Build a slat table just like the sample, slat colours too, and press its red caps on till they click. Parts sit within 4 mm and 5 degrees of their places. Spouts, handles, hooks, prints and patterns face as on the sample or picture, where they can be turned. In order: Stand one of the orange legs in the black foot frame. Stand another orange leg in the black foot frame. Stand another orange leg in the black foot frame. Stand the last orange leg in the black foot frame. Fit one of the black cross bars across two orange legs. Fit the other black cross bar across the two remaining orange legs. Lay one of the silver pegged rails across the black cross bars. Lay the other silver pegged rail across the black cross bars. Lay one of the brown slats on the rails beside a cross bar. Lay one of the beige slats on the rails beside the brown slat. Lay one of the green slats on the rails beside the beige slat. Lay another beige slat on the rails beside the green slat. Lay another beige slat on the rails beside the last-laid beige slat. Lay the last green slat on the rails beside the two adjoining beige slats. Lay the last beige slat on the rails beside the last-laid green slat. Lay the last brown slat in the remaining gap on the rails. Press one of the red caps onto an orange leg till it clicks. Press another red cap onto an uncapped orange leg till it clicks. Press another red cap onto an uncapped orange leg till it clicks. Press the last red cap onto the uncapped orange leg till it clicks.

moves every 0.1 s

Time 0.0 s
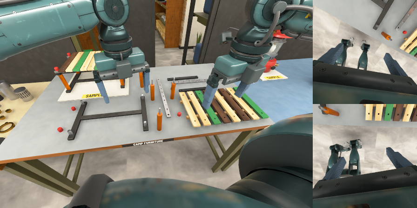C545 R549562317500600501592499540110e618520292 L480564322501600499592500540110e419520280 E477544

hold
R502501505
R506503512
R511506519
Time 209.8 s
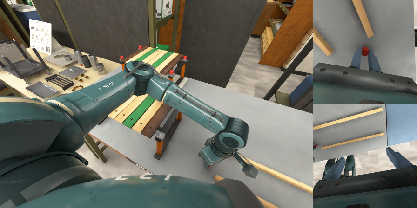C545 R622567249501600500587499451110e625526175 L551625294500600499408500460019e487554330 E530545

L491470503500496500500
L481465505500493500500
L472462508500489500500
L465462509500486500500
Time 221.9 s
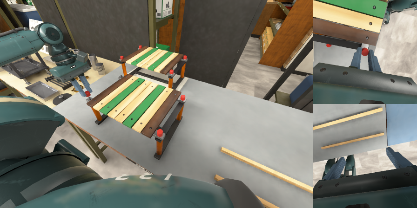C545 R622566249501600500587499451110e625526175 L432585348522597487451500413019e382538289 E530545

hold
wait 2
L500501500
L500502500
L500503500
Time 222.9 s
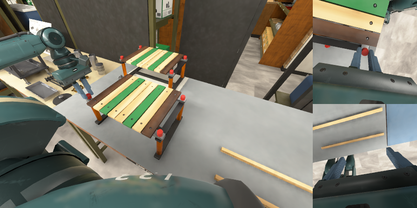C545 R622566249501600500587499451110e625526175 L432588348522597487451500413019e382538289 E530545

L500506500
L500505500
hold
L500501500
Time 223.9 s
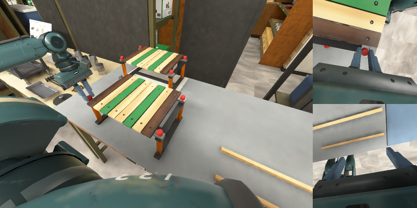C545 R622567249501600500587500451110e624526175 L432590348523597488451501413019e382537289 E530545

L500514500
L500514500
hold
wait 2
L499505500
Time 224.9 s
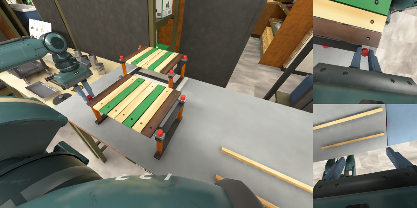C545 R622566249501600500587499451110e625526175 L432591348523597487451500413019e382537289 E530545

hold
L500499500500500500510
L500499500500500500506
hold
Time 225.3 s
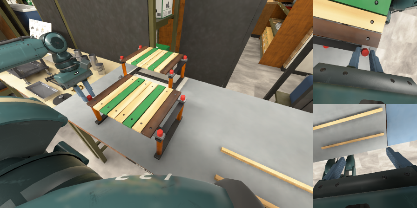C545 R622566249501600500587499451110e625526175 L432590348523597487451500413025e382537289 E530545

hold
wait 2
L500490500500500500510
L499481502
L496480516500499500500
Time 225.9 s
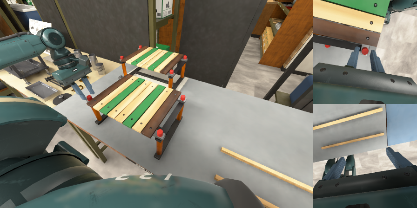C545 R622566249501600500587499451110e625526175 L432588348523597488451500413030e382537289 E530545

L494486532500497500500
L495498544500496500500
L498511548500496500500
L503523548500497500500
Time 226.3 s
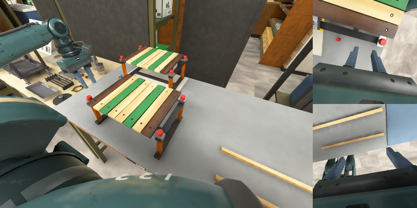C545 R622566249501600500587499451110e625526175 L430585365524596488455500411035e388539302 E530545

L509530544500497500500
L515533541500496501500e527507534
L519533539501496501500e530507532
L520528533501497500500e529508527
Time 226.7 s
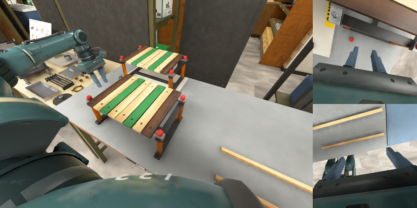C545 R622566249501600500587499451110e625526175 L435598383524596489460500408035e400542317 E530545

L520525527501498500500e527509522
L517519520501498500500e522507517
L512513513
L506506507
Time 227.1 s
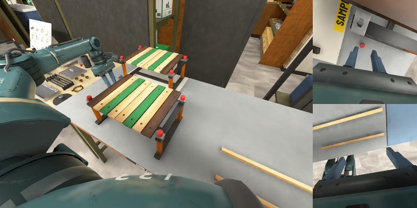C545 R622567249501600500587499451110e625526175 L442606392525596490462500407035e410545325 E530545

hold
hold
hold
L500510500
L500521500
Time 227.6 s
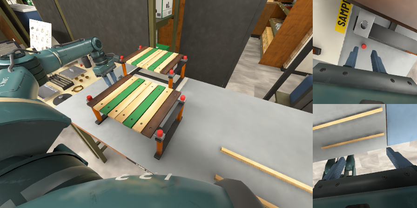C545 R622567249501600500587499451110e625526175 L443608393524597490463500407035e411546325 E530545

L501530501
L500533500
L500530500
L500525500
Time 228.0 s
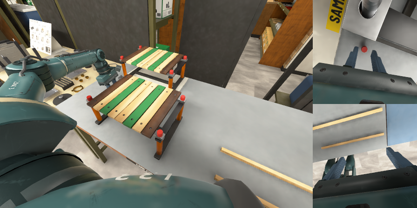C545 R622567249501600500587499451110e625526175 L443621393524596490463500407035e413551326 E530545

L500519500
L500513500
L500507500
hold
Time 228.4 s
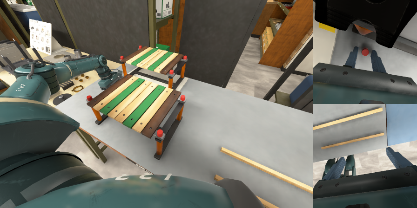C545 R622567249501600500587499451110e625526175 L443627393525596490463500407035e415554327 E530545

hold
hold
L500500500500500500465
hold
hold
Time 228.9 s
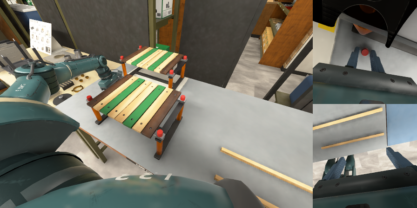C545 R622567249501600500587499451110e625526175 L443627393525596491463500407025e415554327 E530545

hold
hold
hold
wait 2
L500491500
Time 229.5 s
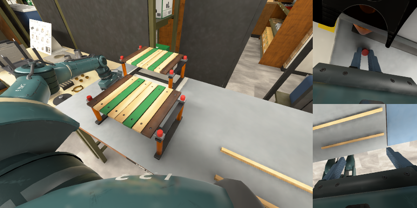C545 R622567249501600500587499451110e625526175 L443627393525596491463500407018e415554327 E530545

L500481500
L500470500
L501462500e492482498
L501455500
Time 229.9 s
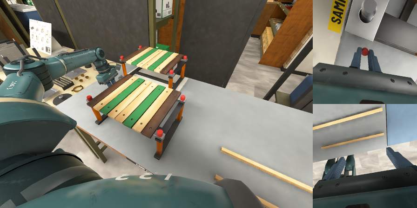C545 R622567249501600500587499451110e625526175 L443616393524597491463501407018e412549326 E530545

L502451500
L503451500
L506452500500502500500
L512454499500504500500
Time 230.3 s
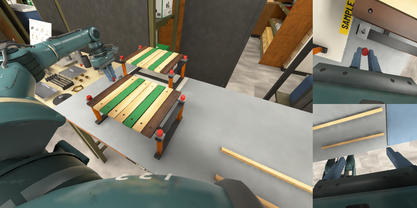C545 R622566249501600500587499451110e625526175 L444594393524597491462501408018e410542325 E530545

L519459498500505500500
L525474497500507500500
L527489497499508500500
L520504498499506500500
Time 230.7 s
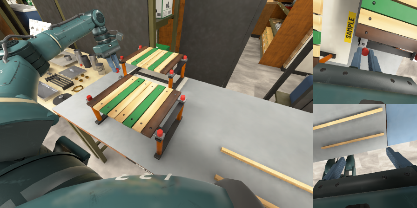C545 R622566249501600500587499451110e625526175 L454582391523597488453500412018e415539328 E530545

L509511499500503500500
L502509500
L500503500
hold
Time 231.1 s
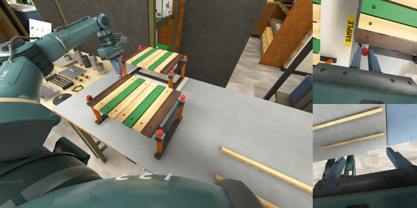C545 R622566249501600500587499451110e625526175 L456585391523597487450500413018e416540329 E530545

hold
hold
L500501500
L500502500
L500504500
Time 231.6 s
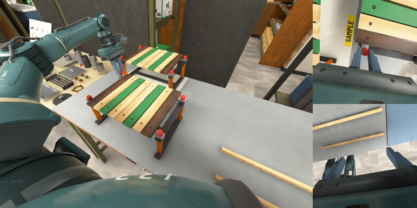C545 R622566249501600500587499451110e625526175 L456586391523597487450500413018e415540329 E530545

L500505500
L500505500
L500505500
L500506500
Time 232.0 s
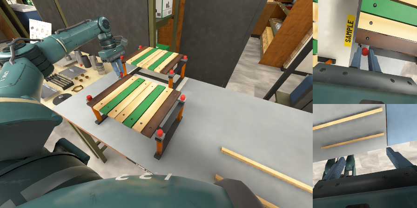C545 R622566249501600500587499451110e625526175 L456588391523597487450500413018e415541328 E530545

L500506500e499498500
L500505500
hold
hold
L500503500
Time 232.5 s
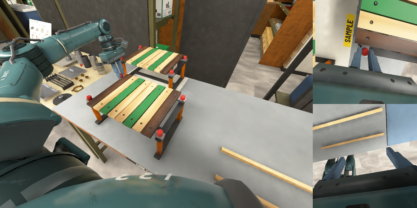C545 R622566249501600500587499451110e625526175 L456590391523597487450500413018e415541328 E530545

L500506500
L500509500
L500512500
L500514500
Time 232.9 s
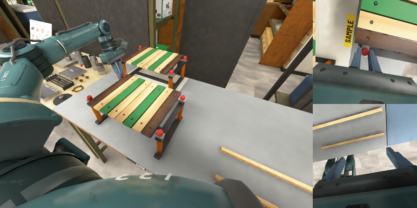C545 R622567249501600500587500451110e624526176 L456590392524596488450501413018e415541329 E530545

L500515500
hold
hold
L499507500
L499500500
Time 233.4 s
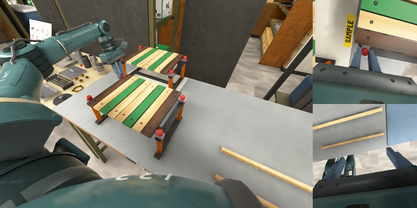C545 R622567249501600500587500451110e625526175 L456590391523596488450501413018e415541328 E530545

L500499500
hold
hold
hold
L500499500500500500510
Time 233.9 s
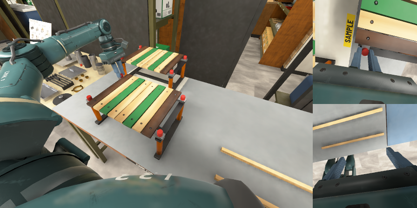C545 R622566249501600500587499451110e625526175 L457590391523597488450501413018e415541328 E530545

L500499500500500500507
hold
hold
hold
hold
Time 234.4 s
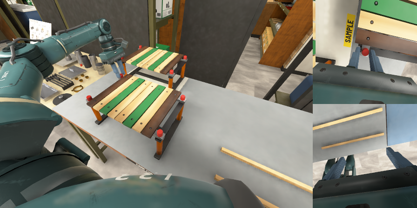C545 R622566249501600500587499451110e625526175 L457590391523597488450501413025e415541328 E530545

L500492500500500500540
L499483500500500500540
L494476499500500501540
L486472498501500503540
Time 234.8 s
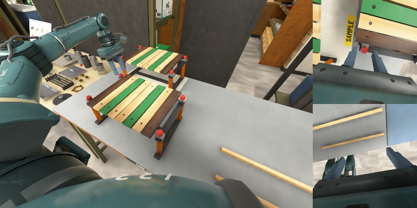C545 R622566249501600500587499451110e625526175 L456584391522597488450500413044e415539328 E530545

L472473498503500506540
L461477497505500508537
L457481496505500508500
L458482496505500508500
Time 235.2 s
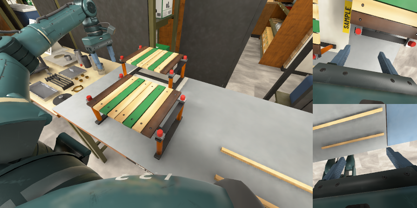C545 R622566249501600500587499451110e625526175 L441573390512599494450501413080e409536324 E530545

L463484497504500508500
L470487497503500507500
L477491498503500505500
L484494499502500503500
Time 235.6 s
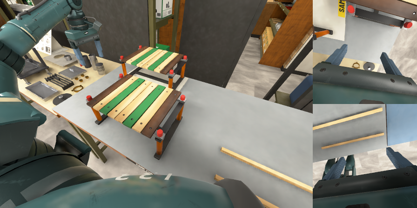C545 R622566249501600500587499451110e625526175 L427568388503600499450501413090e404535320 E530545

L491496499501500502500
hold
hold
hold
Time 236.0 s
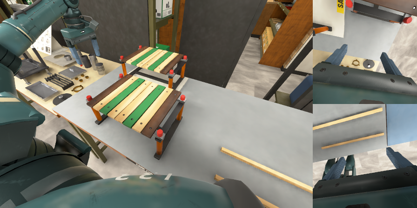C545 R622566249501600500587499451110e625526175 L425566388501600500450501413090e403534319 E530545

hold
hold
hold
hold
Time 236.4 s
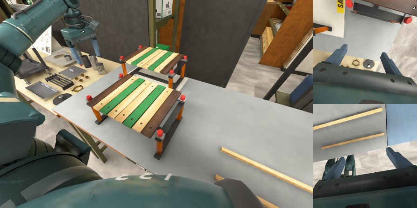C545 R622566249501600500587499451110e625526175 L425566388501600500450501413090e403535319 E530545

hold
hold
hold
hold
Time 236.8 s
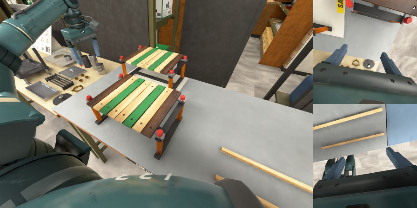C545 R622566249501600500587499451110e625526175 L425567388501600500450501413090e403535319 E530545

done
